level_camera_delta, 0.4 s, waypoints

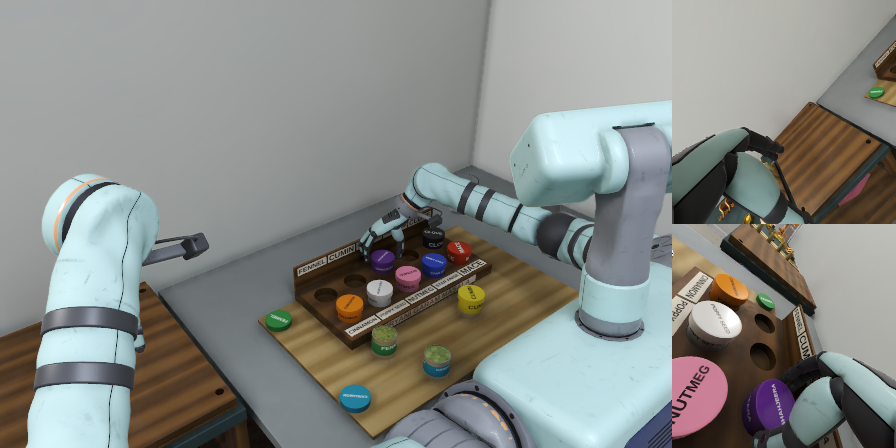R 96 740 1074, 0 100 0, -100 0 -7, 57, tips 12 6 104, 18 77 105, 3 75 105. L -249 426 499, 0 100 0, 60 0 -80, 81, tips 13 10 103, 18 -89 104, 3 -90 105. Base. Camera 810, -1 52 85, 100 2 0

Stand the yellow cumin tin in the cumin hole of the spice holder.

R538472473500500500506t501494500i500500500m500502500 L500500500 B500500500
